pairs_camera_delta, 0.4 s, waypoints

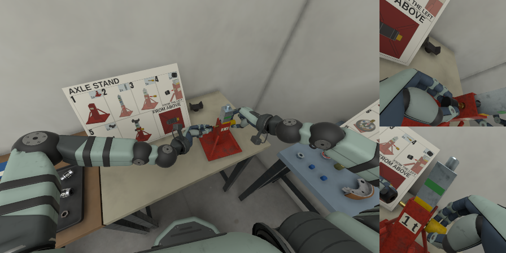R 169 -18 563, -44 33 83, -28 -93 22, 15, tips 13 25 104, 20 53 105, 5 53 105, -8 32 49. L 69 8 546, 96 -22 18, 24 32 -91, 14, tips 13 -24 105, 18 -49 106, 3 -50 105, -9 -34 55. Base. Camera 554, 0 -63 -77

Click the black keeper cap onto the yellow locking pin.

R: position x=+0 y=+0 z=+0 grip=-15 thumb thumb_x=+2 thumb_y=+19 thumb_z=-6 index index_x=-1 index_y=-9 index_z=-3 middle middle_x=+0 middle_y=-8 middle_z=-3 ring ring_x=+0 ring_y=+0 ring_z=+0 | L: position x=+11 y=-5 z=+6 rotation rx=+0.6 ry=+1.0 rz=-1.4 grip=-14 thumb thumb_x=+0 thumb_y=-19 thumb_z=-6 index index_x=+0 index_y=+10 index_z=-3 middle middle_x=+1 middle_y=+8 middle_z=-4 ring ring_x=+0 ring_y=+1 ring_z=-1 | base forward=+0 left=+0 turn_left=+0.0
